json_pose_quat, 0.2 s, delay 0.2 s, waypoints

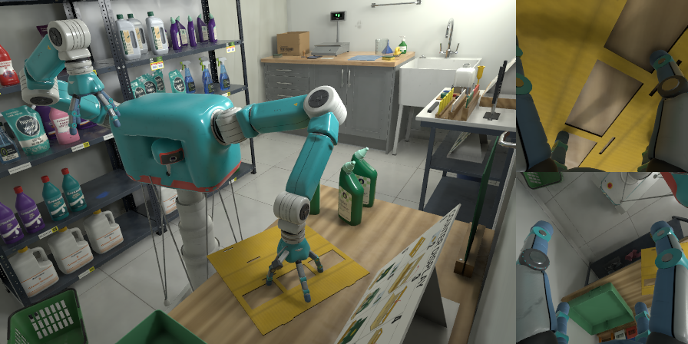R 353 34 424, 0 0 -100, 0 100 0, 126, tips 0 -73 123, 72 0 123, 0 72 123, -72 0 123. L 309 558 10, 1 0 -100, 61 -79 0, 126, tips 0 71 123, 96 0 108, 0 -72 122, -93 0 112. Base. Camera 950 798 666, -80 -40 -44, -41 91 -8
{"right": {"position": [0.353, 0.034, 0.424], "rotation": [0.001, 0.000, -1.000, 0.000], "gripper": 0.126, "thumb": [0.000, -0.073, 0.123], "index": [0.072, 0.000, 0.123], "middle": [0.000, 0.072, 0.123], "ring": [-0.072, 0.000, 0.123]}, "left": {"position": [0.309, 0.558, 0.010], "rotation": [0.000, 0.946, 0.324, 0.004], "gripper": 0.126, "thumb": [0.000, 0.071, 0.123], "index": [0.096, 0.000, 0.108], "middle": [0.000, -0.072, 0.122], "ring": [-0.093, 0.000, 0.112]}, "base": [0.000, 0.000, 0.000]}

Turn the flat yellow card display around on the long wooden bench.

{"right": {"position": [0.354, 0.034, 0.424], "rotation": [0.000, 0.000, -1.000, 0.000]}, "left": {"position": [0.321, 0.536, 0.008], "rotation": [0.000, 0.968, 0.249, 0.004], "index": [0.097, 0.000, 0.108], "middle": [0.000, -0.069, 0.124], "ring": [-0.096, 0.000, 0.108]}}
